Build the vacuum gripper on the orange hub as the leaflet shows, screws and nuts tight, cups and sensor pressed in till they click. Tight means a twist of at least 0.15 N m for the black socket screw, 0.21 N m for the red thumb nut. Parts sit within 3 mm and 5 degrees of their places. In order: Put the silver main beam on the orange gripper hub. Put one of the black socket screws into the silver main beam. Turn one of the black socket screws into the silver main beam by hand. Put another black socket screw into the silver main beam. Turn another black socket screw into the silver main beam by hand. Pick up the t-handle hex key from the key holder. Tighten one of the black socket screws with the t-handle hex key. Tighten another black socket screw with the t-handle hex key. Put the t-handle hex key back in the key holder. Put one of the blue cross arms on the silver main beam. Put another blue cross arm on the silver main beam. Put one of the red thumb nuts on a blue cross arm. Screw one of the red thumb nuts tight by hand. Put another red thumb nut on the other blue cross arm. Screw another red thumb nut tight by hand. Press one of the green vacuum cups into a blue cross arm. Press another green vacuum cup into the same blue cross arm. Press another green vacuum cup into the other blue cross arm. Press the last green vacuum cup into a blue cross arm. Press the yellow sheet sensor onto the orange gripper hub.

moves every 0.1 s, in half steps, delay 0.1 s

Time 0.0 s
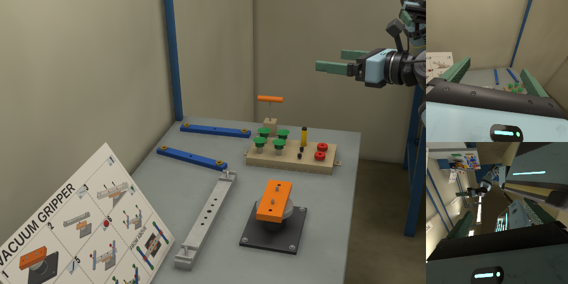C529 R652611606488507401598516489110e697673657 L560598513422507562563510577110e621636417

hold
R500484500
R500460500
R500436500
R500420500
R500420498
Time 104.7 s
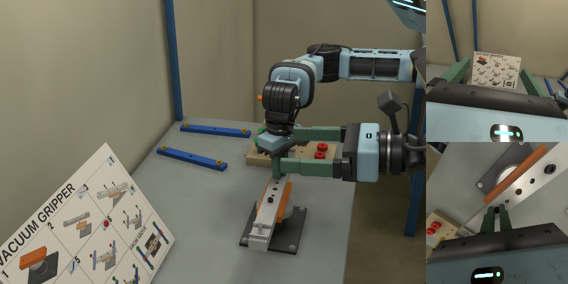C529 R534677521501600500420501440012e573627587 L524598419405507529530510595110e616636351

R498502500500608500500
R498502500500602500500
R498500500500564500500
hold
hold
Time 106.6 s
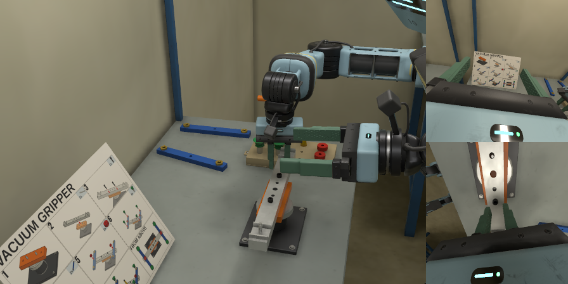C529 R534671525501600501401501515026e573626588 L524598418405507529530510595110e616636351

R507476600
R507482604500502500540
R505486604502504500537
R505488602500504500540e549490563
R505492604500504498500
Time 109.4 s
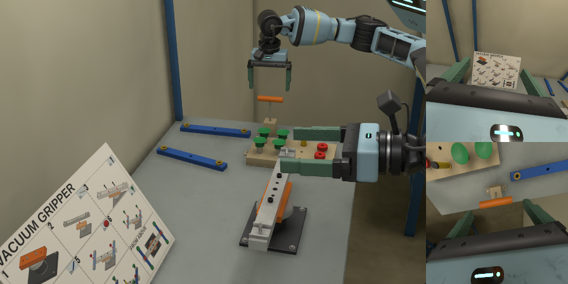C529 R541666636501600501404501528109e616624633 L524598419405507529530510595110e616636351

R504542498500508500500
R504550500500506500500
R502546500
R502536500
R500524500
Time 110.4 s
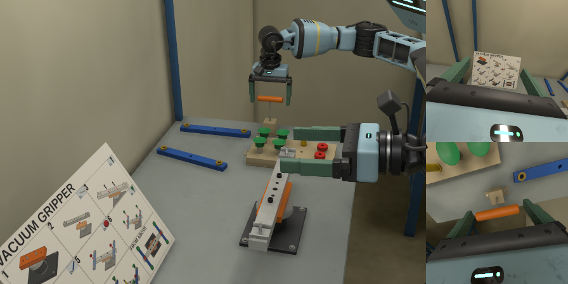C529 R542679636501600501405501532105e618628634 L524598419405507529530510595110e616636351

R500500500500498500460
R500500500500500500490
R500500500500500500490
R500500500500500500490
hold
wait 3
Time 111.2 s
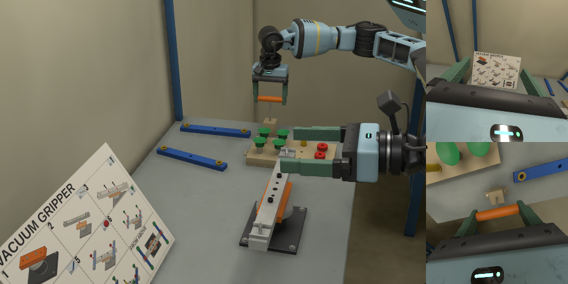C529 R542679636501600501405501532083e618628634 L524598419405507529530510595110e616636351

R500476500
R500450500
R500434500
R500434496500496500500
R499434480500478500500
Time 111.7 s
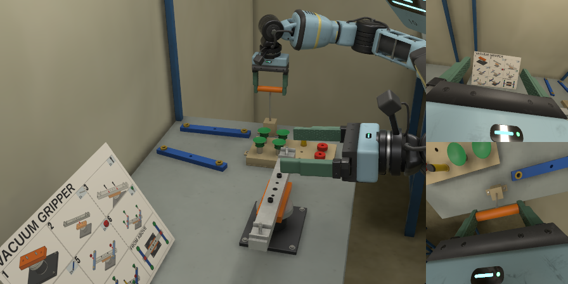C529 R542668636501600501405501532083e617625634 L524598419405507529530510595110e616636351

R494436458500456500500e488472493
R491446431500434498500
R490458411500418498500
R489470401500408498500
R489474401498402498500
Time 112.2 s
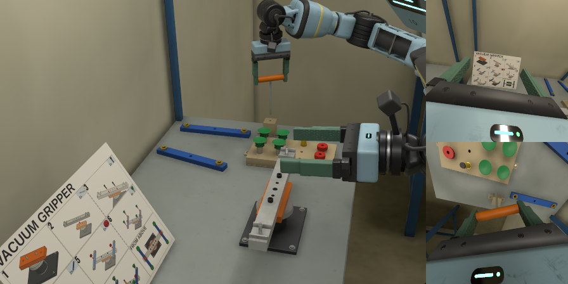C529 R540654619501600501403501476083e613620631 L524598419405507529530510595110e616636351

R491478405498400498500
R491482409500400498500e469474478
R490484411500398498500e469472476
R490484413498398500500e467478474
R492486418498400498500e471474475
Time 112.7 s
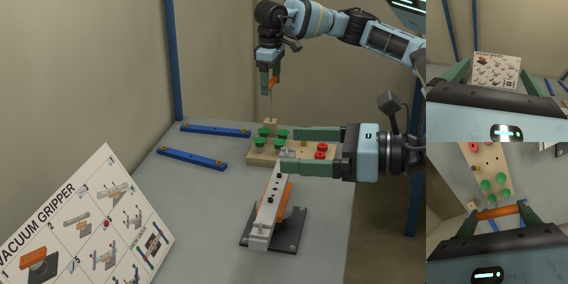C529 R537648594502600502463502407083e604615625 L524598419405507529530510595110e615636351

R492488419498400498500e467476470
R492490419498400498500e464486466
R490490419500400500500e464480466
R490490421500398500500e464478462
R492492421500398498500e464488460
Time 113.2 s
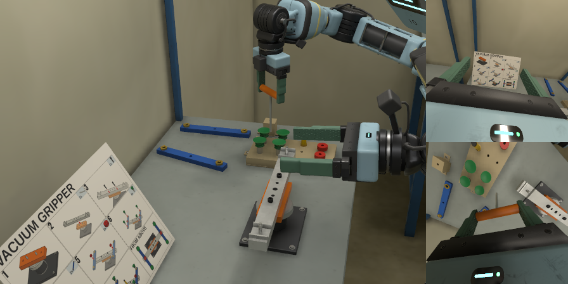C529 R535645572501600502555501416083e594609616 L524598419405507529530510595110e616636351

R492490421498400498500e460494456
R492492421498400498500e462492454
R492492419498398500500e470478452 Le500498500
R490492419498398500500e472478451
R490494417500400500500
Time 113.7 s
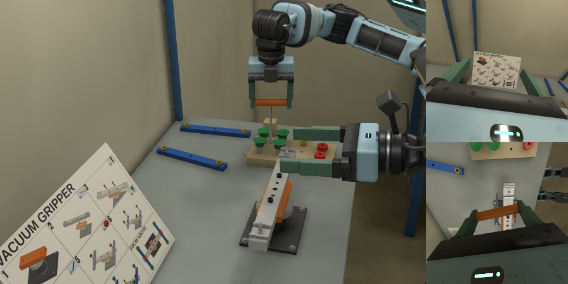C529 R532643550501600501600499497083e585605604 L524598419405507529530510595110e616636351

R490492415500400500500
R490494413500398500500
R490496411500398500500
R489496405500400500500
R489496401498400498500e480480417
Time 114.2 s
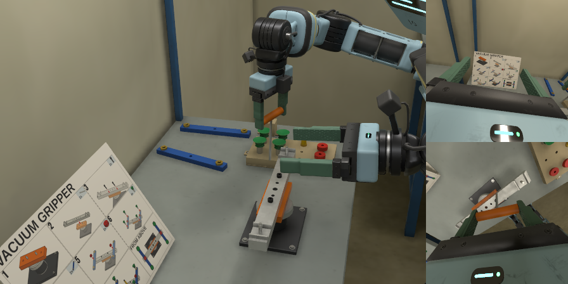C529 R529641526501600502560498580083e575605586 L524598419405507529530510595110e616636351

R489496399498402498500e484478411
R489496401500410502500e487488409
R490504413500426500500
R492496429500444502500
R494506452500464500500
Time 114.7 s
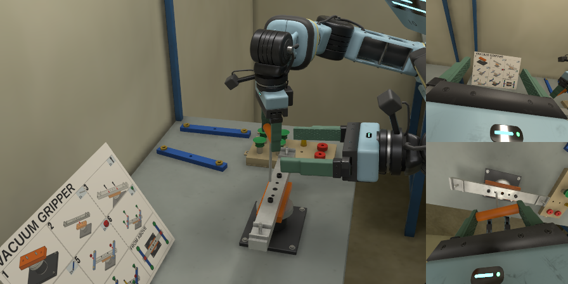C529 R526641501501600501484499599083e571602562 L524597418405507529530510595110e616636351

R496504470498478500500
R499504486
R500502496500498502500
hold
R500498502500500500500
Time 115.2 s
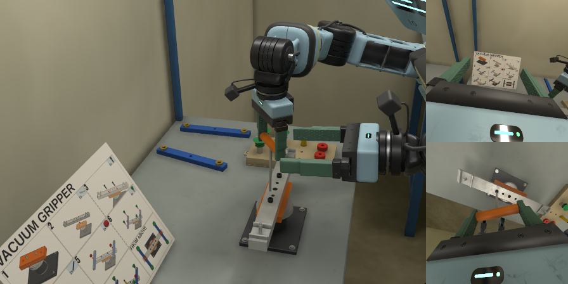C529 R526642495500600501470499595083e570603555 L524598419405507529530510595110e616636351

hold
hold
hold
R500512500500500498500
R498524500
R498526500500500498500
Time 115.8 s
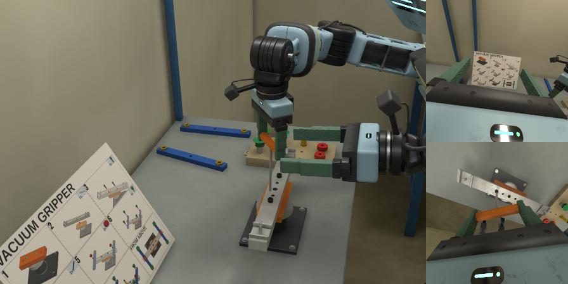C529 R526642495501600501470500595083e570603555 L524598419405507529530510595110e616636351

R500516500500500498500
R500508500
hold
hold
hold
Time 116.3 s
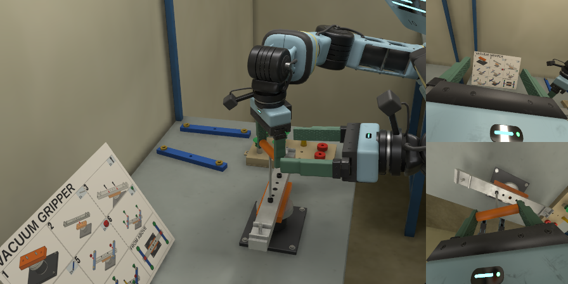C529 R525646495502600501470500595083e570605555 L524598419405507529530510595110e616636351

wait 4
R502502500502500500500
R502504500
R500506500
R500508500
R500510500
R500510500
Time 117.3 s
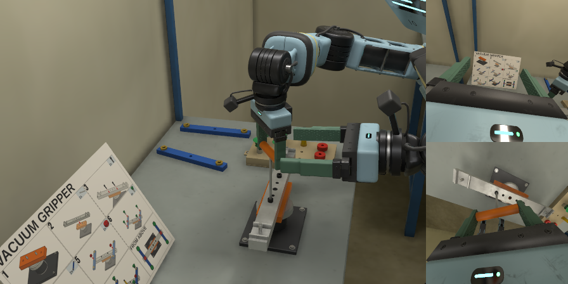C529 R526648495502600502470499595083e570606555 L524598419405507529530510595110e616636351

R500508500
R500500500
hold
hold
hold
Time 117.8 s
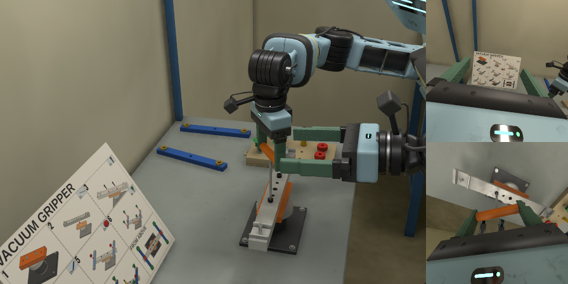C529 R526648495502600502470499595083e569606555 L524598419405507529530509595110e616636351

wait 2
R500500500500540500500
R500500502500582500500
R500500502500596500500
R500500500500596500500
R500500500500598500500
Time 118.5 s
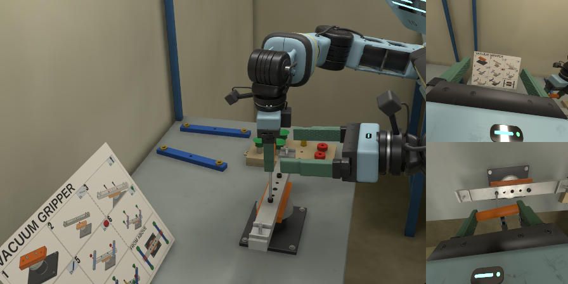C529 R526648495503600500526499596083e570606555 L524598419405507529530510595110e616636351

R500500500500598500500
R500500500500596500500
R502500500500596502500
R502500500500596502500
R500500500500596500500e504486502
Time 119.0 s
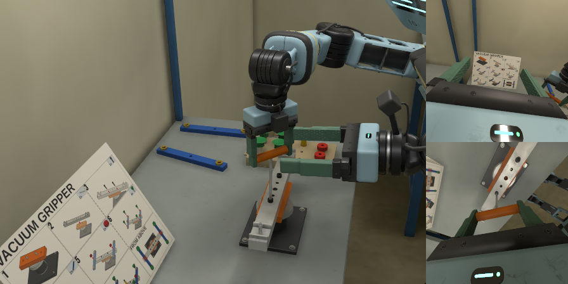C529 R526649495502600499593499538083e570605557 L524598419405507529530510595110e616636351

R498500500500598500500
R500500500500598500500
R500502500500596502500
R500502502500596502500
R500502502500598500500
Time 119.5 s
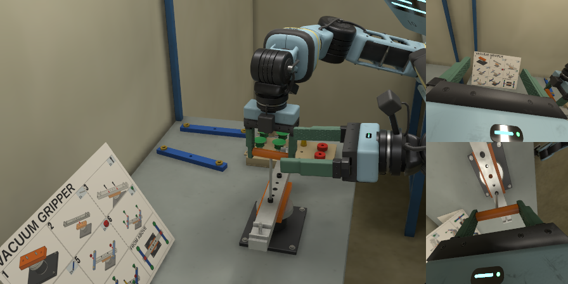C529 R526648495500600498587499450083e571601557 L524597419405507529530510595110e616636351

R498502500502598500500
R498502500502598500500
R500502502502598502500
R500502502502596502500e506480494
R498502502502596500500
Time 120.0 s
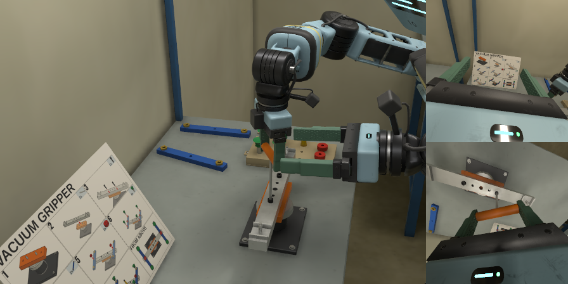C529 R526648495499600499512499401083e572599557 L524598418405507529530509595110e616636351

R498502502502598500500
R498502502502594500500
R500502502504570500500
R500502502504546500500
R500502502504534500500
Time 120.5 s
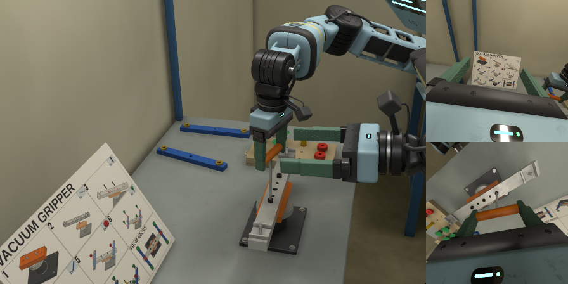C529 R526648495499600501439500421083e573595555 L524598418405507529530509595110e616636351

R500502504502532500500
R500502504502532500500
R500502502504532500500
R500502502504530500500
R500502502504530500500
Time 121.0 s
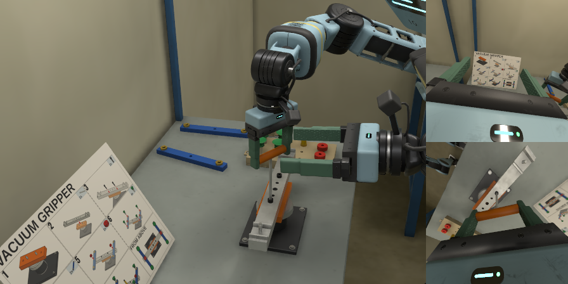C529 R526648495500600501418500443083e573594555 L524598419405507529530510595110e616636351

R500502504502532500500
R500502504502532500500
R500502504502532500500
R500502502504532500500
R500502502504532500500
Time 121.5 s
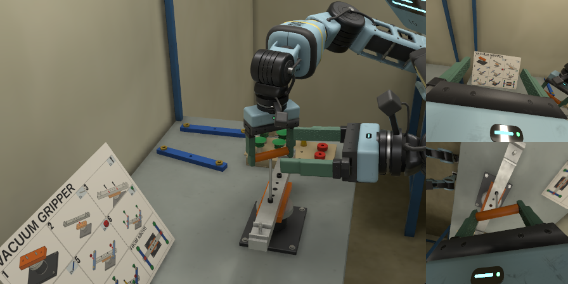C529 R526648495500600501404500471083e574593554 L524598419405507529530510595110e616636351

R500502504504532500500
R500502504502532500500
R500502502502530500500
R500502502502530500500
R500502502502532500500
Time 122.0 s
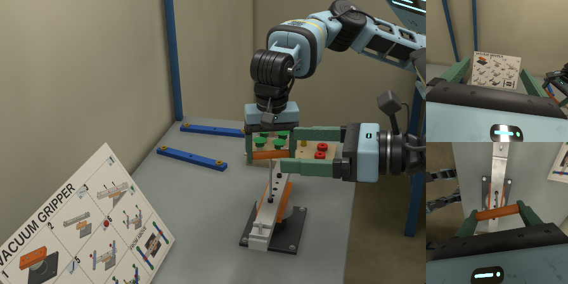C529 R526648495500600501400500500083e574592553 L524598419405507529530510595110e616636351

R500502502502532500500
R500502502504530500500
R500502502504518500500
hold
R500502504502500500500
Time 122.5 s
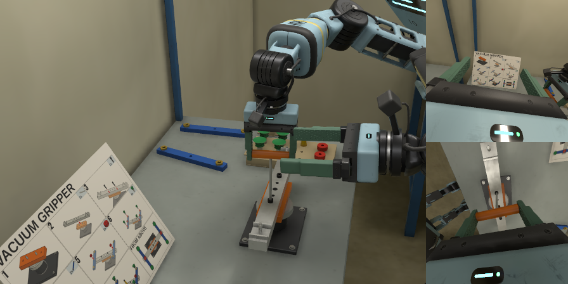C529 R526648495501600502403500524083e575591553 L524598418405507529530509595110e616636351

hold
R500500502502496500500
R500488502504486498500
R500476502504470498500
R500476502502442500500
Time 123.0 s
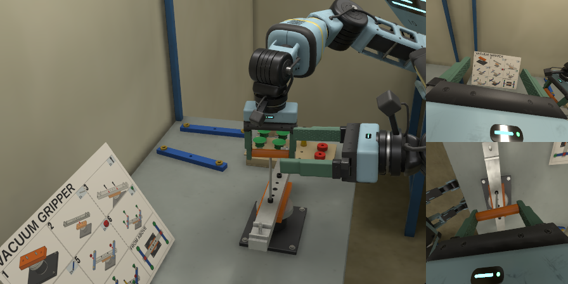C529 R526647495501600502402501518083e575591552 L524598419405507529530509595110e616636351

R500484498500416500500
R500490500500404498500e500504506
R500492500500402498500e498504504
R500492498498400498500e496508504
R500492498498400498500
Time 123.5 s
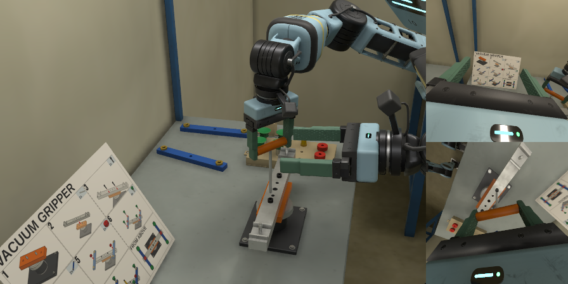C529 R526643495500600502420502441083e575591553 L524598419405507529530510595110e616636351

R500492500500400498500
R500492500500398498500
R500494500498398498500
R500492500498400498500
R502492500498400500500
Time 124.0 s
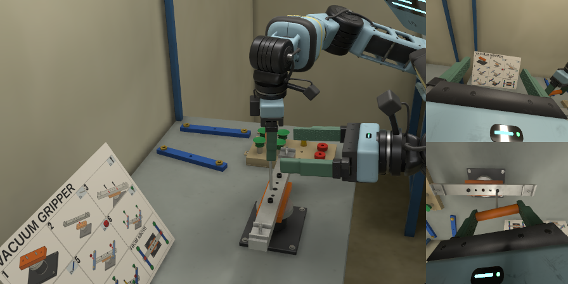C529 R526641495501600501502501400083e573595554 L524598419405507529530510595110e616636351

R502492500500400500500
R500492500500400500500
R500494498498398498500
R500494500498398498500
R500494502498400500500
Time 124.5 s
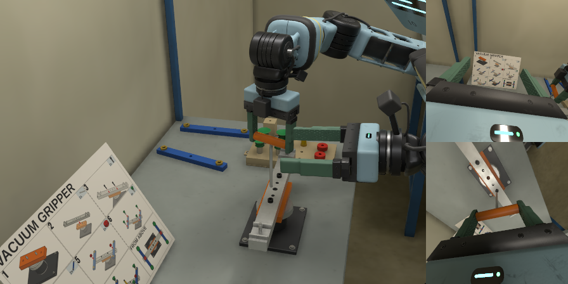C529 R526639495501600500583499444083e572597555 L524598419405507529530510595110e616636351

R502498502498400500500
R502504500498400500500
R500506500498400500500e496508500
R500508500500402500500
R500508500500414500500
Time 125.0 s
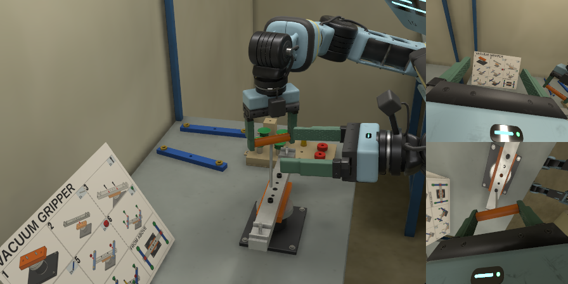C529 R526640495502600499594498534083e571600555 L524597419405507529530510595110e616636351

R500508500498430500500
R500504500498452500500
R500504500500470500500
R502502498500484500500
hold
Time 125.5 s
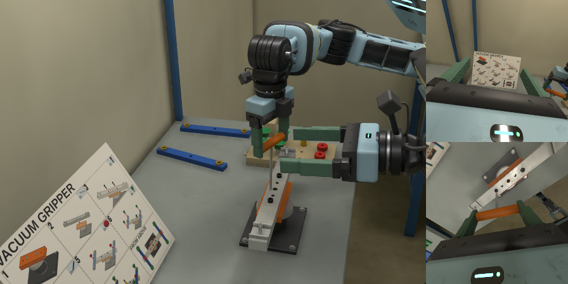C529 R526641495503600499567499575083e570602555 L524598419405507529530510595110e616636351

R500500500
hold
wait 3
R500514500502494500500
R498526500502488500500
R498526500500488498500
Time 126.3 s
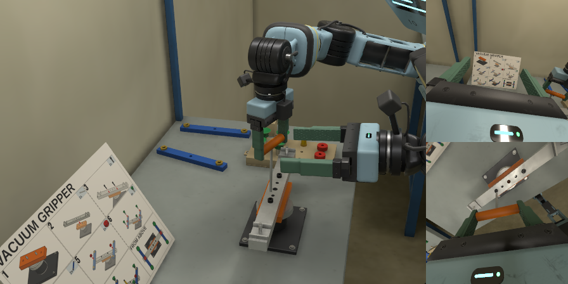C529 R526644495503600500564499577083e570603555 L524598419405507529530510595110e616636351

R498518500500492498500
R498510500500496500500
R500502498
hold
hold
